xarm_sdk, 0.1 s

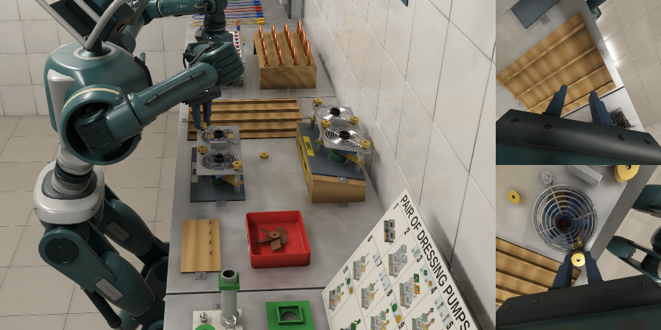R 289 131 101, 1 -2 -100, -82 -57 1, 23. L 347 352 176, 0 1 -100, -66 75 1, 42. Base. Camera 223 -1543 942, 10 86 -51, 99 -12 0
right.set_servo_cartesian([289.3, 130.6, 100.8, 179.7, -1.1, -55.1])
right.set_gripper_position(178)
left.set_servo_cartesian([346.9, 351.8, 176.2, 179.6, 0.0, -138.5])
left.set_gripper_position(323)
base.move(0.0, 0.0, 0.0)

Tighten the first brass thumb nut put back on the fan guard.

right.set_servo_cartesian([290.1, 129.4, 100.0, 180.0, -1.4, -53.8])
right.set_gripper_position(0)
left.set_servo_cartesian([347.0, 351.6, 176.2, 179.6, 0.0, -138.5])
